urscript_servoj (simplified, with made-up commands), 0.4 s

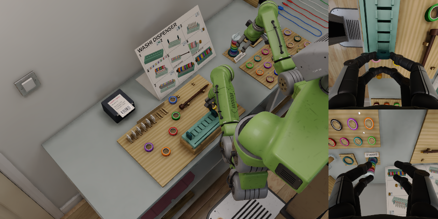R joints 26 -4 61 63 56 -133 -65, 541 -388 207, 28 0 -96, 0 100 0, 50, tips 18 -33 147, 18 33 147, -18 33 147, -18 -33 147. L joints -38 -11 65 50 133 130 -9, 421 -67 109, 0 0 -100, 100 1 0, 23, tips 18 19 145, 18 -20 146, -18 -5 141, -18 5 140. Torso joints 774. Base. Camera -86 640 1462, 42 -33 -84, -68 -74 -5
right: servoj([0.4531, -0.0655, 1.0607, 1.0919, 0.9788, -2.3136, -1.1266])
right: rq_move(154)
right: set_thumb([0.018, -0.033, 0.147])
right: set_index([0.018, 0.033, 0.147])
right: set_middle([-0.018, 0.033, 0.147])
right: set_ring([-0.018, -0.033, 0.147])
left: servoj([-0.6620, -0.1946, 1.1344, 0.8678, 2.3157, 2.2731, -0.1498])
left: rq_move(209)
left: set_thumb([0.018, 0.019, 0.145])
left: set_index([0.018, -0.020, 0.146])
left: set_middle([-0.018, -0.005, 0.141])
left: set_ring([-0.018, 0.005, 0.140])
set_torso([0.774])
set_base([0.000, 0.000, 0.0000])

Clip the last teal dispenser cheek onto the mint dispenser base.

right: servoj([0.4517, -0.0593, 1.0556, 1.0879, 0.9754, -2.3101, -1.1284])
right: rq_move(153)
left: servoj([-0.6606, -0.1796, 1.0953, 0.8693, 2.3400, 2.2368, -0.1276])
left: rq_move(240)
left: set_thumb([0.018, -0.017, 0.125])
left: set_index([0.018, 0.030, 0.113])
left: set_middle([-0.018, 0.026, 0.119])
left: set_ring([-0.018, -0.026, 0.118])
set_base([0.000, 0.000, -0.0001])
